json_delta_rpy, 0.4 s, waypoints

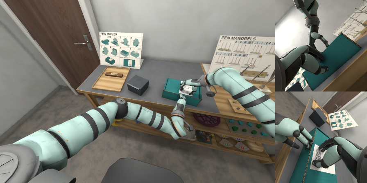R 585 -164 925, 9 -2 -100, 50 87 3, 39, tips 12 14 104, 19 66 106, 3 65 105. L 540 -138 886, 81 -9 -57, -57 6 -82, 21, tips 12 -22 105, 18 -56 105, 4 -56 105. Base. Camera 148 19 1353, 65 19 -74, 24 -97 -4

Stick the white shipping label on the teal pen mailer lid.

{"right": {"position": {"x": 2.3, "y": -1.2, "z": 21.8}, "rotation": {"roll": -0.3, "pitch": 0.4, "yaw": 0.2}, "thumb": {"thumb_x": 0.7, "thumb_y": -1.0, "thumb_z": 1.1}, "index": {"index_x": -0.6, "index_y": -1.8, "index_z": -0.9}, "middle": {"middle_x": 0.0, "middle_y": 0.2, "middle_z": 0.0}}, "left": {"position": {"x": 0.5, "y": -0.2, "z": -0.2}, "thumb": {"thumb_x": 0.1, "thumb_y": -0.1, "thumb_z": 0.0}, "index": {"index_x": 0.0, "index_y": 0.3, "index_z": 0.2}, "middle": {"middle_x": 0.0, "middle_y": -0.1, "middle_z": 0.0}}}
